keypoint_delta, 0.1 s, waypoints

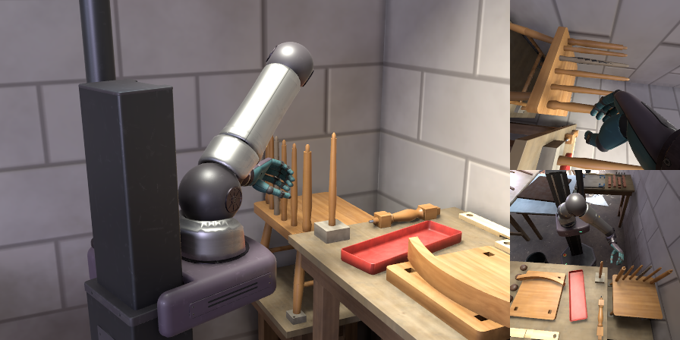R 78 482 1506, 87 50 5, 7 -22 97, 31, tips 15 24 124, 21 70 125, 4 70 125, -12 70 122, -28 73 110. Base. Camera 595, 0 27 96, 100 1 0

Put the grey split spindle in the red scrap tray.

R454532573530445545501454545t500500500i500499500m500500500r500500500l500501500 B500500500
